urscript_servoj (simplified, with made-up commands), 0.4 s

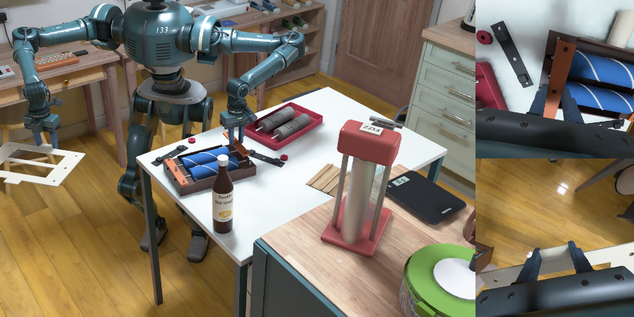R joints 95 36 -107 79 -83 77 -141, 546 -210 109, 1 1 -100, -5 100 1, 49. L joints 53 97 -66 127 -95 76 74, 300 404 99, 1 0 -100, 68 -73 1, 27. Torso joints 405. Base. Camera 1785 827 1099, -79 -22 -57, -28 96 2
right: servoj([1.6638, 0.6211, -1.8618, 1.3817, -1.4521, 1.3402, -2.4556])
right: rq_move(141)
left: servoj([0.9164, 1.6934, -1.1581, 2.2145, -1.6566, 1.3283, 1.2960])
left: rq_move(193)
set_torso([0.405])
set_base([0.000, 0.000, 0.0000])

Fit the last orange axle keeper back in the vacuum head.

right: servoj([1.6651, 0.6238, -1.8619, 1.3867, -1.4555, 1.3369, -2.4526])
right: rq_move(164)
left: servoj([0.8994, 1.7100, -1.1757, 2.1632, -1.6439, 1.2915, 1.2286])
left: rq_move(255)
set_base([0.000, 0.000, -0.0001])
